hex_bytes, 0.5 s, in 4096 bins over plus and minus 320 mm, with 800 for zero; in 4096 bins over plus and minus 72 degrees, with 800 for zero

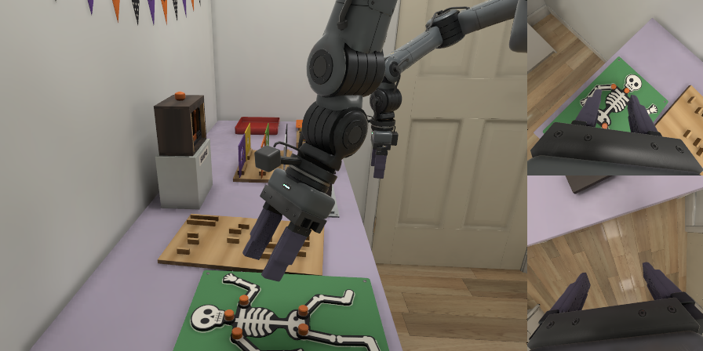R 345 419 1094, -1 100 -1, 19 1 98, 94. L -1 311 454, -47 85 -25, -48 0 88, 48. Base. Camera 441, 0 37 93, 100 1 0

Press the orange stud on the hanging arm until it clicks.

8008008008008008000007DF7FF7438027FE802000800800800
